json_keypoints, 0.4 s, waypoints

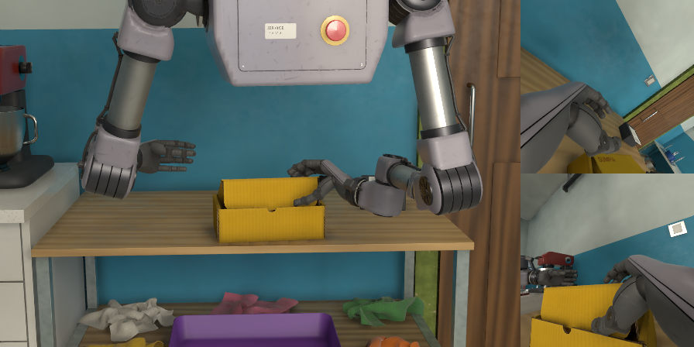R 427 -93 939, 40 83 -39, 73 -3 68, 65, tips 14 6 124, 24 86 125, 5 87 126, -14 87 122, -37 88 109. L 555 144 1010, -5 -100 -8, -100 5 0, 43, tips 15 -18 125, 23 -76 125, 5 -76 125, -13 -76 122, -34 -77 110. Base. Camera -1349 264 1309, 97 -15 -18, -15 -99 -1
{"right": {"points": [379.6, -192.8, 985.8, 395.7, -91.3, 910.5, 458.4, -94.3, 968.4], "thumb": [13.5, 6.1, 124.4], "index": [24.1, 86.3, 125.5], "middle": [5.0, 86.7, 125.6], "ring": [-14.4, 87.1, 121.6], "little": [-36.7, 88.2, 108.9]}, "left": {"points": [560.9, 263.2, 1020.1, 523.3, 145.3, 1010.1, 586.7, 142.2, 1009.9], "thumb": [15.4, -17.5, 124.6], "index": [23.1, -75.8, 125.4], "middle": [5.0, -76.2, 124.9], "ring": [-13.4, -76.1, 121.8], "little": [-34.3, -76.7, 109.5]}, "base": [0.0, 0.0, 0.000]}

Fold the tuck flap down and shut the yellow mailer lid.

{"right": {"points": [381.5, -191.4, 992.5, 382.8, -89.7, 914.9, 457.3, -92.6, 963.2], "thumb": [13.6, 5.1, 124.6], "index": [24.1, 89.2, 125.5], "middle": [5.0, 89.7, 125.6], "ring": [-14.4, 89.1, 121.6], "little": [-36.5, 87.0, 109.2]}, "left": {"points": [561.2, 263.1, 1020.1, 523.5, 145.2, 1010.2, 587.3, 142.1, 1010.0], "thumb": [15.1, -16.8, 124.4], "middle": [5.0, -76.3, 124.9], "ring": [-13.3, -76.3, 121.8], "little": [-34.4, -76.3, 109.5]}, "base": [0.1, 0.1, 0.000]}
